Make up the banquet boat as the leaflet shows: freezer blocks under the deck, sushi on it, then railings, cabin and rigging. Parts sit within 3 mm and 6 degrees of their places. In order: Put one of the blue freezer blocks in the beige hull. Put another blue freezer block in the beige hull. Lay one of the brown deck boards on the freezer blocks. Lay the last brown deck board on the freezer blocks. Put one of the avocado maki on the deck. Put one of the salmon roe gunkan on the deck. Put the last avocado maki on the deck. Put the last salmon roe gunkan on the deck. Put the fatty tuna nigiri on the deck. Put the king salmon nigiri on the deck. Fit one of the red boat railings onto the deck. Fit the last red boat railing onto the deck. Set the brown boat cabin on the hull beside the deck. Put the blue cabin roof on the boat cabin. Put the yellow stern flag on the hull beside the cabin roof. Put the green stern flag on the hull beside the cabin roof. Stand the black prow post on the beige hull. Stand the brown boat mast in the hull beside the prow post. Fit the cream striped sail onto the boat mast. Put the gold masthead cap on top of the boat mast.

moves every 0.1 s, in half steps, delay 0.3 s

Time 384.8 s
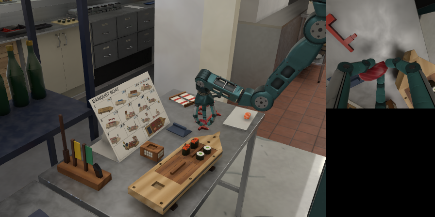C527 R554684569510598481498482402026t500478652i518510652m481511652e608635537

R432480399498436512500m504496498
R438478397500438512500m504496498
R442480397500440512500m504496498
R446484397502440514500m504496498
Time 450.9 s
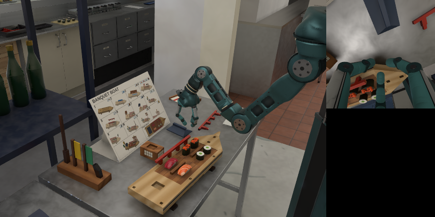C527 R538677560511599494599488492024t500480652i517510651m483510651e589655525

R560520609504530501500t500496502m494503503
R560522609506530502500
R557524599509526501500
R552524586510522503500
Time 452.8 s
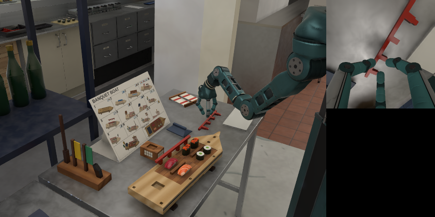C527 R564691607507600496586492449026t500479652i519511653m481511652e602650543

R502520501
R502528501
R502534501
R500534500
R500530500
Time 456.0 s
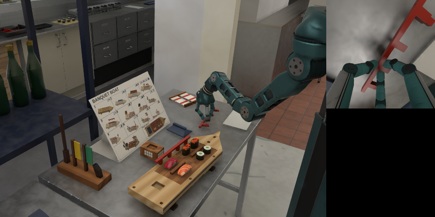C527 R562696606514599501590487458013t500485652i513507653m487508652e601651541

R466470461521442463500
R464470460520442465500
R463470459519440462500
R462470456519440462500
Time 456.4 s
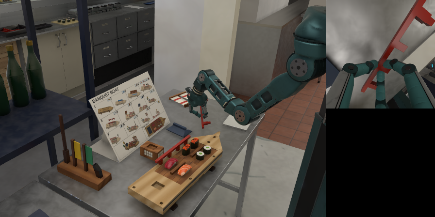C527 R555688599533591526594467494013t500485652i513507653m487508652e593651535

R462470453519440462500
R462468453520440461500
R460468452522440462500
R458468448522440462500
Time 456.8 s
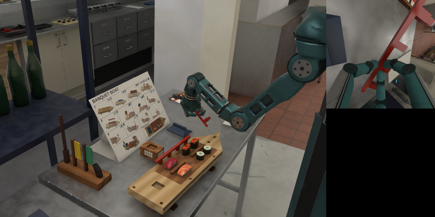C527 R548681591538574556576441527013t500485652i513507653m487508652e587653526

R458466446525440461500
R457464443527440462500
R457464440528442461500
R456462437529442459500
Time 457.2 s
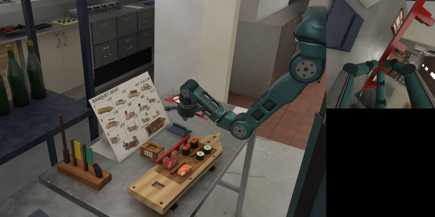C527 R538673580524553582538418542013t500485652i513507653m487508652e585656516

R457460436532442459500i487491492m512492493
R461462433534446458500i487491492m512492493
R465462436533452460500i487491492m512492493
R471466440528460464500i487491492m512492493
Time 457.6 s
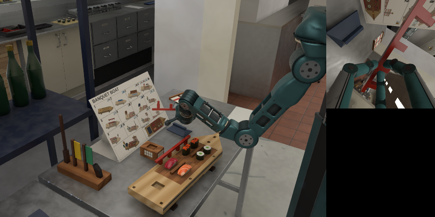C527 R528664567496530595494405530013t500485652i513507653m487508652e587659505

R481476457520472472500i487491492m512492493
R488486475512482484500i487491492m512492493
R494494488507492493500i487491492m512492493
Ri487490492m512492493
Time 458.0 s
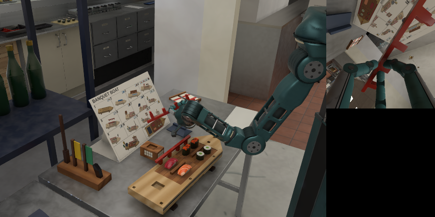C527 R520656554469514594462408501013t500485652i513507653m487508652e590661497

R500500500i487490492m512492493
Ri487490492m512491493
Ri487490492m512491493
Ri487490492m512491493
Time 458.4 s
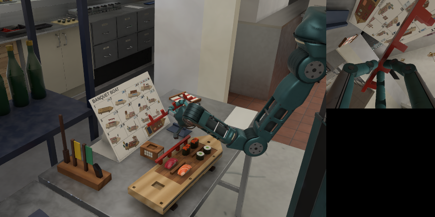C527 R519655552465511593457410494013t500485652i513507653m487508652e591662496

R498498496501498498500i487490492m512491493
R495494489505494493500i487490492m512491493
R491486474512486484500i487490492m512491493
R487476456521476473500i487490492m512491493
R483468437528470464500i487490492m512491493
R483462424534468455500i487490492m512491493
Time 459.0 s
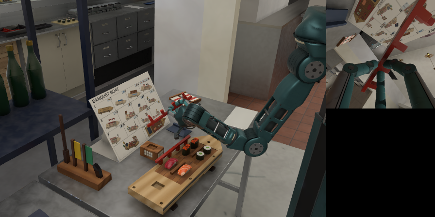C527 R518654550462510592454412491013t500485652i513507653m487508652e591662495

R486460416536468452500i487490492m512491493
R491462413537470451500i487490492m512491493
R497468410537472448500i487490492m512491493
R503476409537476448500i487490492m512491493
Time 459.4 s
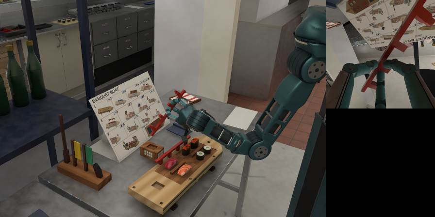C527 R514646535444505583436434461013t500485652i513507653m487508652e593662491

R511486412535478447500i487490492m512491493
R519498418534480445500i487490492m512491493
R527510424532484444500i487490492m512491493
R532520430532486444500i487490492m512491493
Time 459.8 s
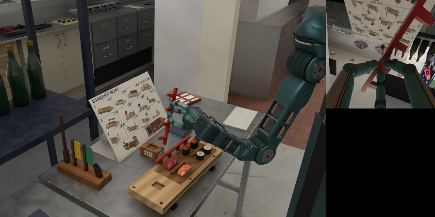C527 R514640515431509572429476434013t500485652i513507653m487508652e595662484

R536528435535486444500i487490492m512491493
R539536444538488446500i487490492m512491493
R541542453543488450500i487490492m512491493
R542546461545486453500i487490492m512491493
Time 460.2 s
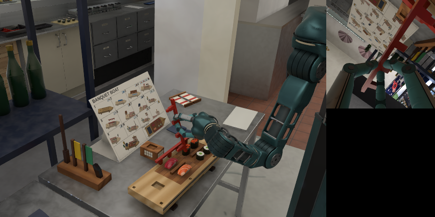C527 R520643498429522567437522425013t500485652i513507653m487508652e599663479

R539548469548484456500i487489492m512491493
R538552478550484460500i487489492m512491493
R536556484554482465500i487489492m512491493
R532558489555478468500i487489492m512491493
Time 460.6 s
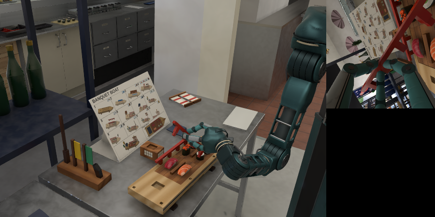C527 R529653488432526568461566435013t500485652i513507653m487508652e608665480

R530560492555478470500i487489492m512491493
R531562495554476472500i487489492m511491493
R526558498545480478500i487489492m511491493
R516548502528486485500i488489492m511491493
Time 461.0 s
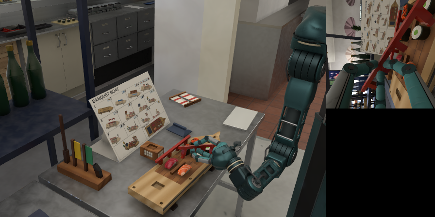C527 R537664485428517567490593466013t500485652i513507653m487508652e619668489

R507532500513492492500i488489492m512490493
R503520500i488489492m511490493
R500510500i488489492m511490493
R500502500500500500500i488489492m511490493
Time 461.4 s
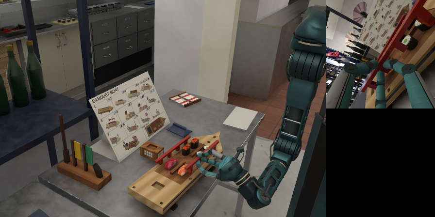C527 R541676484421509561506600494013t500485652i513507653m487508652e626668497

Ri488489492m511490493
Ri488489492m511490493
Ri488489492m511490493
R500502500i488489492m511490493
R501508498500502503500i488489492m511490493
R501510498i488489492m511490493
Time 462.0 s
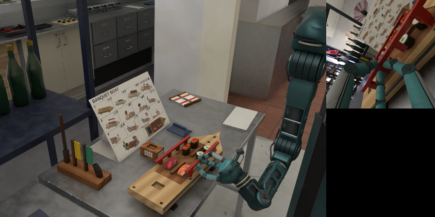C527 R541677484421509560507600495013t500485652i513507653m487508652e626668498

R501508498i488489492m511490493
R500508500i488489492m511490493
R500508500i488489492m511490493
R500508500i488489492m511490493
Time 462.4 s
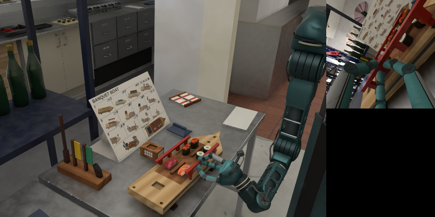C527 R542679484421507561506600495013t500485652i513507653m487508652e626668497

R500508500i488489492m511490493
R500508500i488489492m511490493
R500508500i488489492m511490493
R500510500i488489492m511490493
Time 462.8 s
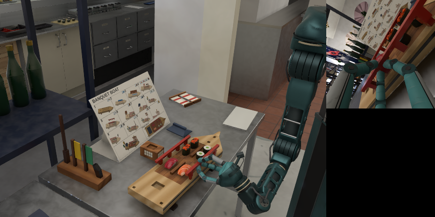C527 R542681484421507561506600495013t500485652i513507653m487508652e625668496

R500510500i488489492m511490493
R500508500i488489492m511490493
R500506500i488489492m511490493
Ri488489492m511490493
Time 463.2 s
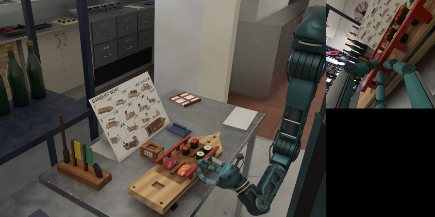C527 R542683484421507561506600495013t500485652i513507653m487508652e625668496

Ri488489492m511490493
Ri488489492m511490493
R499502502500500500500t500509496i490491494m509492495
Rt500503499i496496498m503497498
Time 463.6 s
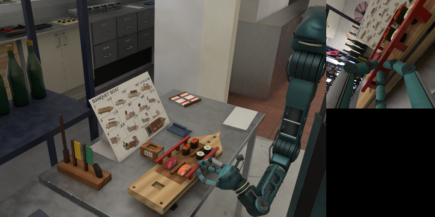C527 R542683484421507561505600495013t500485652i513507653m487508652e624668495

R500500500t500499500i501500500m499500500
Rt500499500i501501500
Rt500498500i502501500m499501500
hold
Rm499501500
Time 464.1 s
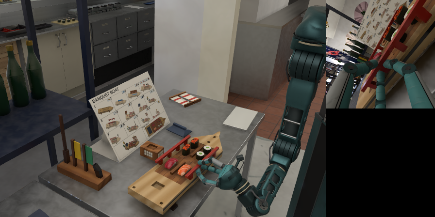C527 R542683484421507561505600495016t500484653i514508653m486508653e624668495

hold
hold
hold
hold
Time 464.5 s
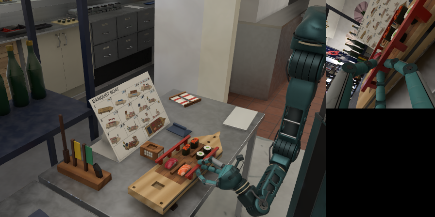C527 R542684484421507561505600495019t500482653i515509653m485509653e624668495

hold
R506498495t500496500i504503500m497502500
R515498489t500490500i509505500m492505500
R527498480t500485500i514508500m487507500
R535494471497502500500t500483500i516509500m484509500
R527480468488510499500t500482500i517510500m483510500
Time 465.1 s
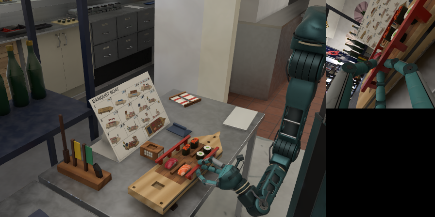C527 R542683484421507561505600495020t500482653i516509653m484509653e624668495

R510466473477520498500t500483500i515509500m484509500
R485456482465530495500
R466452493455534490500
R452454505453536484500
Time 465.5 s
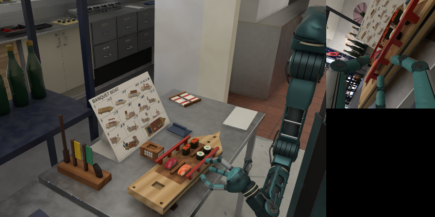C527 R549681478423510563505599491057t500463653i532518653m468518653e623668493

R444458517453536479500
R439466528454532475500
R434476534452528471500
R432484545453522467500
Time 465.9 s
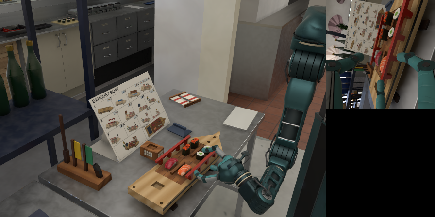C527 R543672477442536573507591460080t500451653i542524653m458524653e615667482

R430490554454514465500
R428496564456504462500
R428502571459494461500
R430506578462480463500
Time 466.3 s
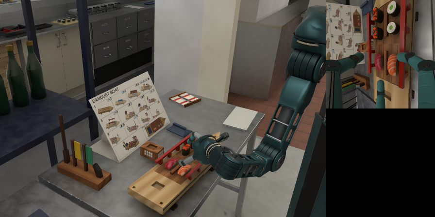C527 R530668484469571563512569428081t500451653i542524653m458524653e598661474

R432510582465470466500
R437514583469462471500
R440520582473456476500
R441524581475452483500
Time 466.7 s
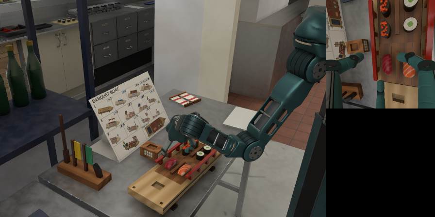C527 R515669498492593536531537412081t500451653i542524653m458524653e579654480

R442528579475450490500
R445532574477452498500
R451536566479458505500
R465536546485472507500
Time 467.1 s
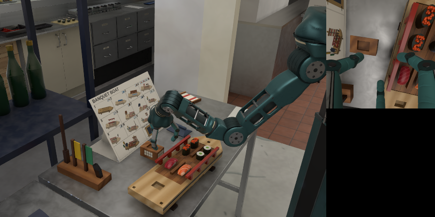C527 R501672515504599515562510422081t500451653i542524653m458524653e568648494

R482534526491486506500
R491526509498494503500
R499518502
R501510498
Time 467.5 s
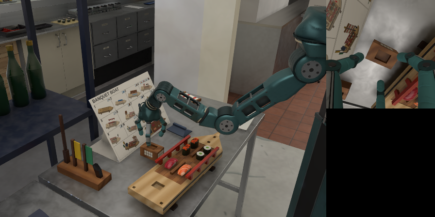C527 R491679529502600501582499443081t500451653i542524653m458524653e565644506

R501504498499500502500
hold
hold
hold
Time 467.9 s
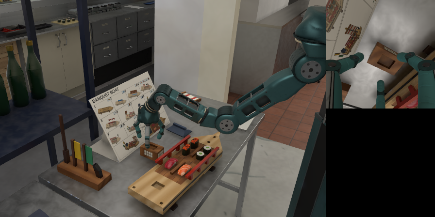C527 R490683530500600500584500446081t500451653i542524653m458524653e566644507

hold
R502510501
R504520501501500498500
R504530501
R503534500
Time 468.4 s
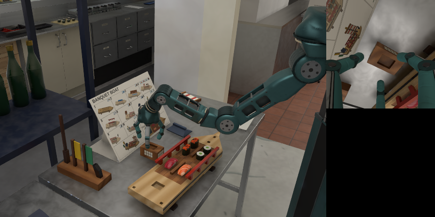C527 R490683530500600500584500446081t500451653i542524653m458524653e566645507

R503534500
R502532501
R502526501
R500518500
